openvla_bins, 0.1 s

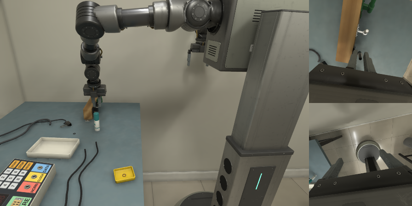R 270 -242 1168, -5 92 39, 99 0 13, 110. L -323 9 1058, -7 81 59, 99 1 10, 20. Base. Camera 514, 5 -92 -39

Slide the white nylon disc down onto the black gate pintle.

128 128 128 128 128 128 255 129 118 123 128 128 128 45 128 128 128
